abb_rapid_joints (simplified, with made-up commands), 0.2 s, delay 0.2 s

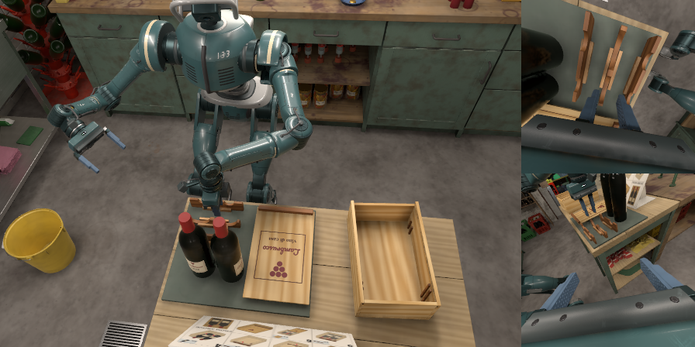R joints 20 45 5 103 -80 86 -49, 463 -262 171, 29 82 -50, 94 -33 0, 110. L joints 79 25 -72 77 -104 100 -33, 545 138 112, 0 1 -100, -99 -16 0, 32. Torso joints 328. Base. Camera 1167 485 1158, -59 -19 -79, -23 97 -5
T_ROB_R: MoveAbsJ [20.1,45.1,4.5,103.3,-80.5,86.5,-48.9], v10, fine, tool0;
T_ROB_R: g_MoveTo 110.0;
T_ROB_L: MoveAbsJ [78.8,25.4,-72.3,76.7,-103.5,100.3,-32.6], v10, fine, tool0;
T_ROB_L: g_MoveTo 31.8;
Set_torso [327.9];
Set_base [0.0,0.0,0.0];

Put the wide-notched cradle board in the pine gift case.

T_ROB_R: MoveAbsJ [20.2,45.0,4.4,103.2,-80.5,86.5,-49.0], v40, fine, tool0;
T_ROB_L: MoveAbsJ [78.7,25.5,-72.3,76.7,-103.5,100.2,-32.7], v30, fine, tool0;
Set_base [-6.3,4.9,-4.2];
